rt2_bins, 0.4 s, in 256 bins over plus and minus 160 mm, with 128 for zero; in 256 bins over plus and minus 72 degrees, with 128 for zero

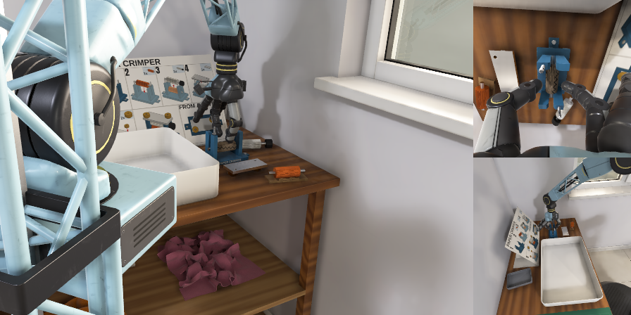R 850 74 84, -1 0 -100, 62 79 -1, 36, tips 0 -31 176, 30 124 158, 0 28 178, -30 124 158. Camera -387 -409 522, 88 31 -36, 35 -94 4

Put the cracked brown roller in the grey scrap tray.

0 128 128 109 128 128 128 204 128 131 128 128 128 128 128 125 128 128 128 128
